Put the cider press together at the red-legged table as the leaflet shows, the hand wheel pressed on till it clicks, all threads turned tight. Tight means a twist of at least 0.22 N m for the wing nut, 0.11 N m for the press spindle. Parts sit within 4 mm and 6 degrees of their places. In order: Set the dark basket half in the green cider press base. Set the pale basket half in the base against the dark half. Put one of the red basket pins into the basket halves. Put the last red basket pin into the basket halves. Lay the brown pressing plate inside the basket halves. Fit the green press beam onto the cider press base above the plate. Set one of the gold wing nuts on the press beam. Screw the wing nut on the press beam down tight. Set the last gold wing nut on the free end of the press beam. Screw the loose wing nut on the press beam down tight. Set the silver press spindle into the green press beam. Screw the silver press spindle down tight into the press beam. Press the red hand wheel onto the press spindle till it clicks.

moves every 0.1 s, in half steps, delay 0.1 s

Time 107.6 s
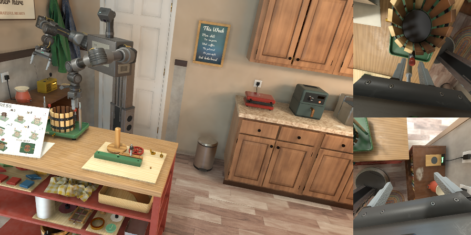C522 R247635746474594478404473499110e231559808 L346677665499600500511500599033e392580638

L533406484498490504500
L557414470487478513500
L580434455479464523533
L598462446473452529500
L608486443475444527500e620496489
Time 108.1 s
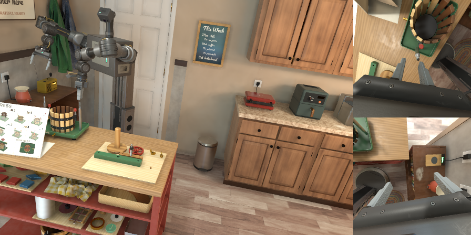C522 R247635746474594478404473499110e231559808 L358657659489599489492510599041e408565637

L613510444485436521500e616512494
L616522445496430512500
L617530446504426510500
L617532449505426509500
L621534449504426507500
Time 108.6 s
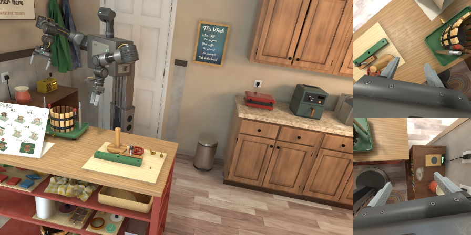C522 R247635746474594478404473499110e231559808 L386661645487596474439513578066e439569635

L623536448503428508500
L621540449501430509500e623540544
L616540452501438509500
L604542455499450510500
L592544459497460511500
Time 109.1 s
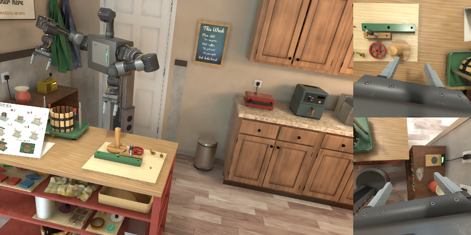C522 R247635746474594478404473499110e231559808 L415670633496596471405505532066e470579645

L574546468498472508500
L555544475499482506500
L530538484499490503500
L511530491
L500520496
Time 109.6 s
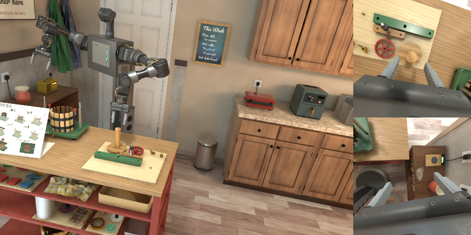C522 R248635746474594478404473499110e231559808 L429681627496595470401500513066e486588656

L498512497e498510501
hold
hold
L501500502
hold
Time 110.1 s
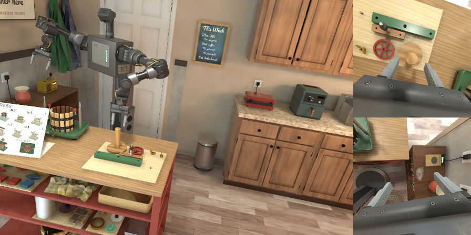C522 R247635746474594478404473499110e232559808 L429683626496595469401500513066e486589656

hold
hold
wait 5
L499502498
L499506498
L501510497
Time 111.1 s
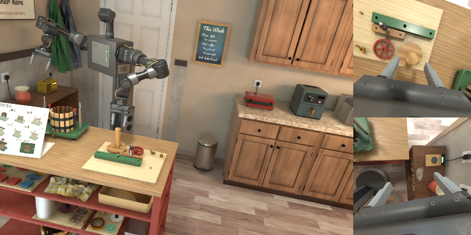C522 R247635746474594478404473499110e232559808 L429683626496595469401500513066e486589656

L501512497497500499500
L500512496
L500512496
L500512496
L499512498
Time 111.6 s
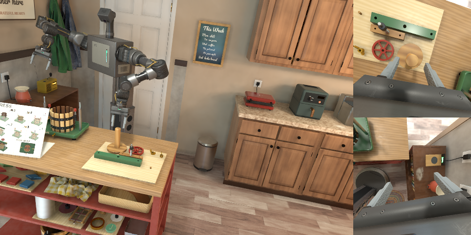C522 R247635746474594478404473499110e232559808 L429686625496595468401500513066e485590655

L499512498
L501512497
L500512496
L500510496
L500510496
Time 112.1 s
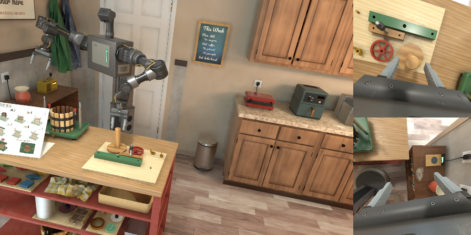C522 R247635746474594478404473499110e232559808 L429689624496595468401500513066e484590654

L500512496
L501512497
L498512497
L500512496
L500512496
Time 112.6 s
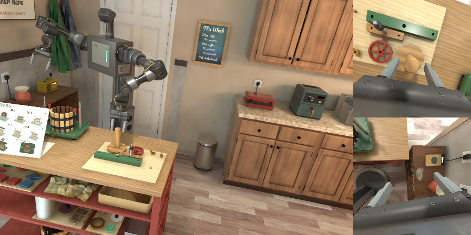C522 R247635746474594478404473499110e232559808 L429692623496595468401500513066e483591653

L501512497
L499512498
L500512496
L500510496
L501512497
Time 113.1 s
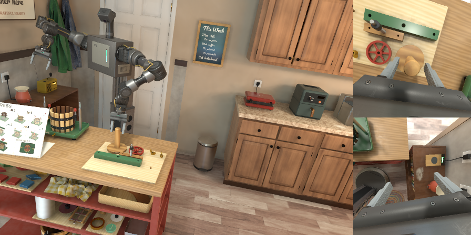C522 R247635746474594478404473499110e232559808 L428695622496595468401500513066e481592652

L499512498
L500512496e498512501
L500510496
hold
hold
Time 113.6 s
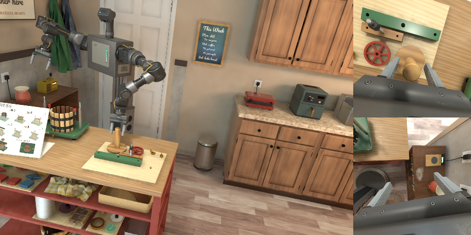C522 R247635746474594478404473499110e231559808 L428698621496595469401500513066e480594651

L500500500500498500460
L500500500500498500460
L500500500500500500460
L500498500500500500471
hold
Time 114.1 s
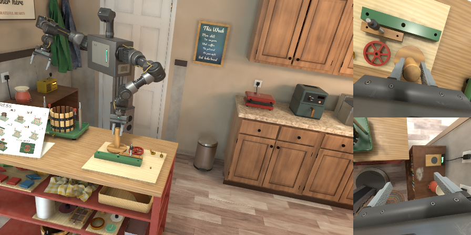C522 R247635746474594478404473499110e231559808 L428698621496595468401500512036e480594651

L500498500500500500500
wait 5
L499498503
hold
hold
hold
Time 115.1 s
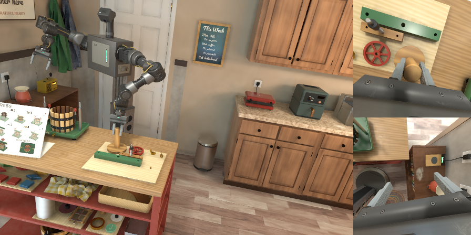C522 R247635746474594478404473499110e231559808 L428698621496595468401500512036e480594651

L500480500
L498458501
L487436498500502500500
L472424496
L447416490499506498500
L421416486498510497500
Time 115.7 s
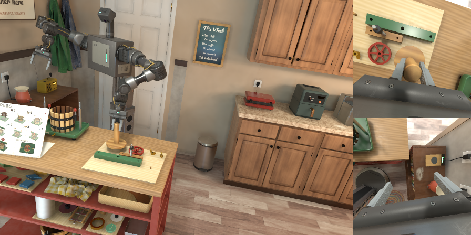C522 R248635746474594478404473499110e231559808 L426688621496595469401500513036e482591652

L394422481499514498500e417464446
L380428480499518498500
L370434484497524499500
L367440491497528499500
L365446499498530501500
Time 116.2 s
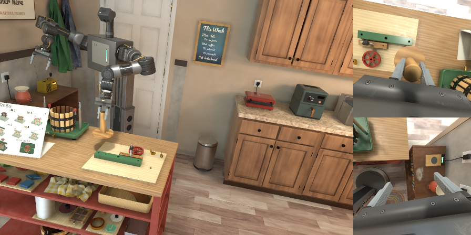C522 R247635745474594478404473499110e231559808 L402670617494595469404502526036e463583641

L363448507498532501500
L364450520498536501500e391456480
L367450533497538499500e389444488
L372448548497538499500e392442496
L379448563497538499500e396450503
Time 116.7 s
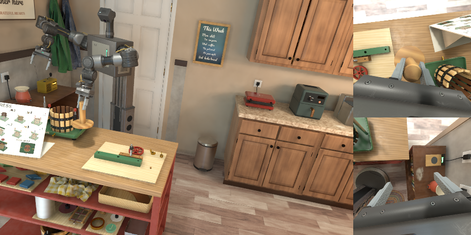C522 R247635745474594478404473499110e231559808 L369658619485594470415503552036e436574634

L388450577497538499500
L396450586500536500500
L400454597503534501500
L407460605504532502500
L415472609506528501500e414470525
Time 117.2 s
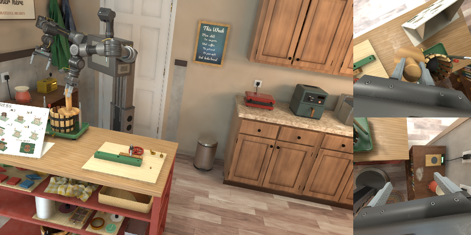C522 R247635746474594478404473499110e231559808 L342646638477594476435504576036e412564636

L423482607506524501500
L432496599506520501500
L443512587503516501500
L462532561
L477546538500506500500
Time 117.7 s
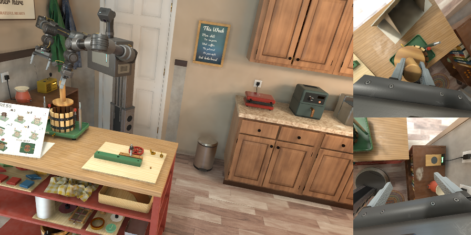C522 R247635746474594478404473499110e231559808 L323643662472595484451500587036e391560643

L491544515
L499536506
L503520501
L503512501
hold
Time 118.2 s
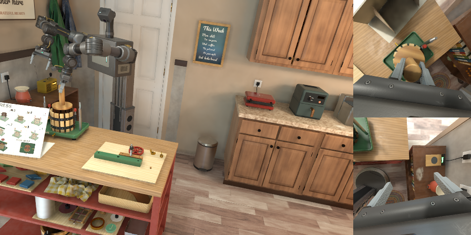C522 R247635746474594478404473499110e231559808 L320653667472595485453500588036e385567644

hold
hold
hold
hold
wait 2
L502500499
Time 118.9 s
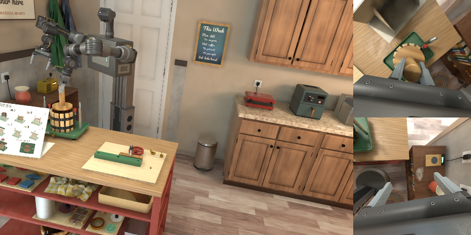C522 R247635746474594478404473499110e231559808 L320653667472595485453500588036e385567643

hold
hold
L501498502
hold
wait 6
L500500500
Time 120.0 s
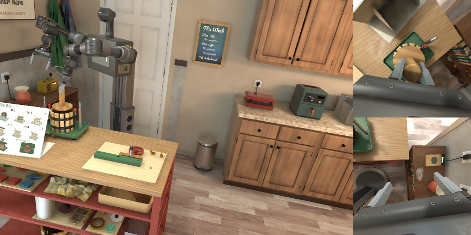C522 R247635746474594478404473499110e231559808 L320653667472595485453500588036e385568643

L502504499500498500500
L501510497
L501512497
L501512497
L502510499
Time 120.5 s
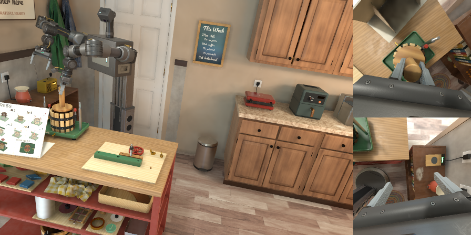C522 R247635746474594478404473499110e231559808 L320656667472595485452500588036e384569643

L501510502
L501510502
L501510502
L500510500
L500512500
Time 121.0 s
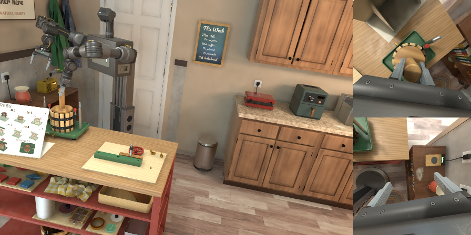C522 R247635746474594478404473499110e231559808 L320659667472595484452500588036e384571643

L500510500
hold
hold
L501498502
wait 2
L501512502
L501528502e494514501
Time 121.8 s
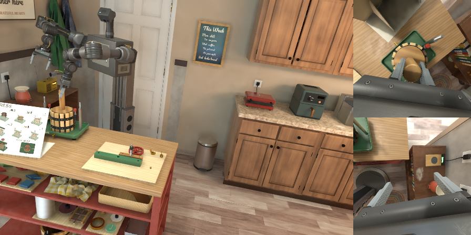C522 R247635746474594478404473499110e231559808 L320660667472595484452500588036e384573643

L503544501
L502550499
L500556500
L500556500
L501556502
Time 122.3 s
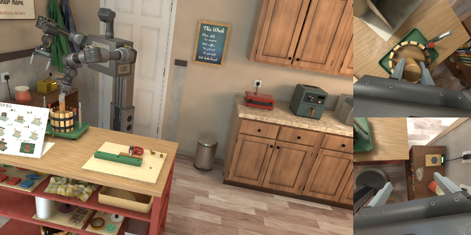C522 R247635746474594478404473499110e232559808 L320671667472595484452500588036e382580642

L501556502
L501558502
L501556502
L503548501
L501536502
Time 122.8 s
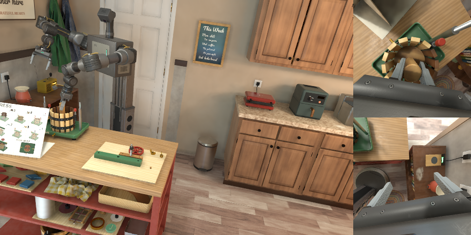C522 R247635746474594478404473499110e231559808 L320685667472595484452500588036e381592643

L502520499
L500508500
hold
L501498502
hold
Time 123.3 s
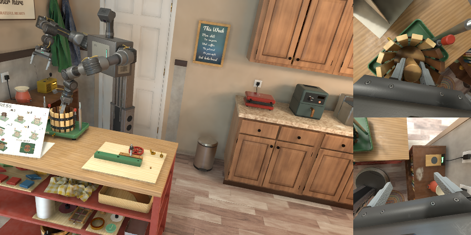C522 R247635746474594478404473499110e231559808 L320691667472595484452500588036e382596643

L501498502
L501502502
hold
L503502501
L502502499500498500521
hold
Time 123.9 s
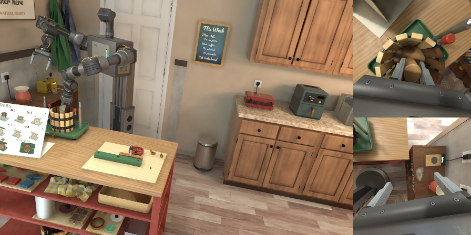C522 R247635746474594478404473499110e231559808 L320691667472595485452500588036e382597643

L500502500500500500500
hold
hold
hold
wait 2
L507480503
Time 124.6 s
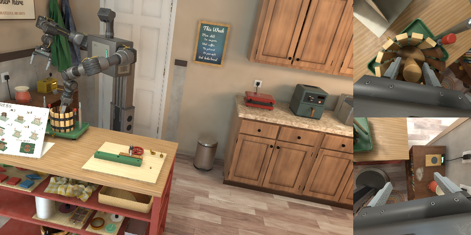C522 R247635746474594478404473499110e231559808 L320692667472595485452500588057e382597643

L511460507e501462497
L518440510
L521428511
L519414505
L520402495
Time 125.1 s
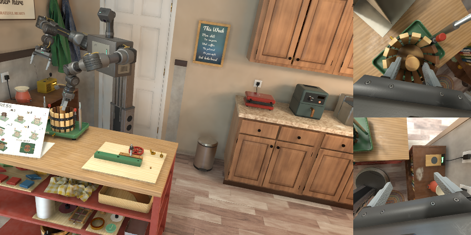C522 R247635746474594478404473499110e231559808 L323681668472595485452500588057e383588642

L538404474498502497500
L561418455497506495500
L588452434490510492500
L604486421486512490509e601476473
L614518415484514486500
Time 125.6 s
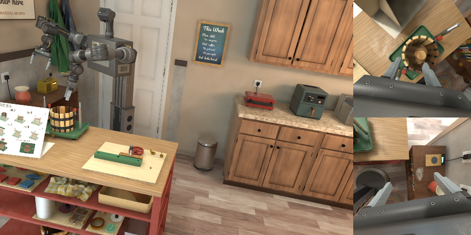C522 R247635746474594478404473499110e231559808 L334661661474595482455504589057e397573638

L613536413486516485500
L614548415488518484500
L611552417488518484500
L614554418488520484500e608534496
L615554417489520483500e608532504
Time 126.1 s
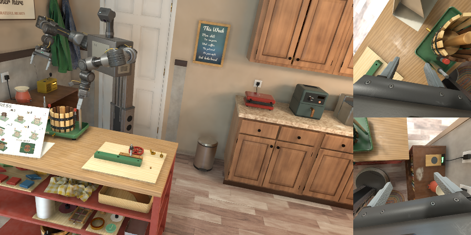C522 R247635746474594478404473499110e231559808 L362669641482595475469519593066e423578633

L613554416489520483500e605530510
L613554416489520483500e600534513
L611554417492522484500e594528519
L612554419492522484500
L610552420492520484500
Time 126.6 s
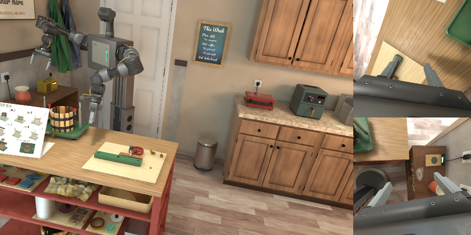C522 R247635746474594478404473499110e231559808 L390683620491595469489530595066e448585636

L610552420497518483500e569534523
L610556423512518485500e548532520
L607560429528516488500e517526508
L599562436539514490500e476520491
L588562445542512493500
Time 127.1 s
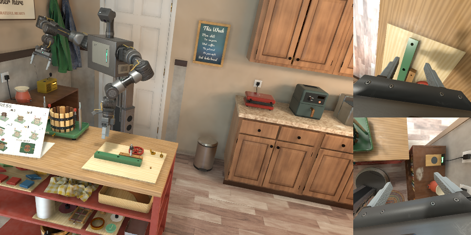C522 R247635746474594478404473499110e231559808 L417697601498597476508524597066e462592640

L569556455533510496500
L552550466521506499500
L532544480
L517536489
L506526499
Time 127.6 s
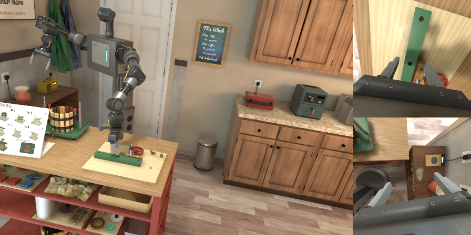C522 R247635745474594478404473499110e231559808 L433711591500600500515500599066e449601637

L500516500
hold
hold
L500500500
hold
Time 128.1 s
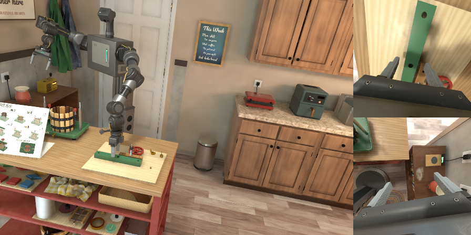C522 R247635746474594478404473499110e231559808 L433715591500600500515500599066e448604637

hold
hold
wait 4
L500502500
L500506500
L500510500500502500500
